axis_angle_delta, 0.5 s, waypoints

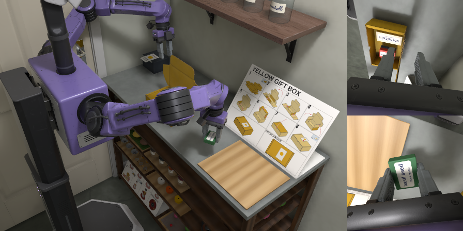R 460 -336 106, 0 -1 -100, -47 88 -1, 44. L 570 147 223, -5 -23 -97, 100 3 -6, 40. Base. Camera -228 -1040 980, 46 64 -62, 82 -58 1

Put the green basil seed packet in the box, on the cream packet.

right position: 2.1 20.9 0.4; rotation: 0.02 0.00 -1.00 14.8; gripper: 4.2
left position: 0.0 0.0 0.0
base: 0.0 0.0 0.0
